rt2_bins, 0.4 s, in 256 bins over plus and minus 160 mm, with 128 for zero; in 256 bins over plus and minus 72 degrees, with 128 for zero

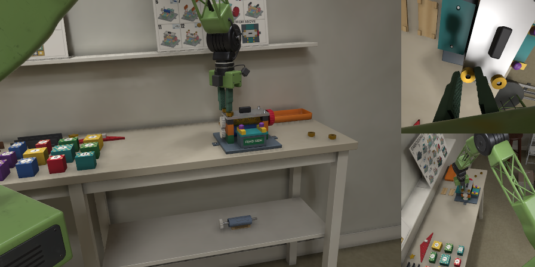R 898 10 110, 0 0 -100, -30 -95 0, 23. Base. Camera -22 -498 382, 79 53 -32, 54 -84 -5

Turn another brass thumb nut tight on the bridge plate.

0 128 127 128 128 128 65 255 128 128 128
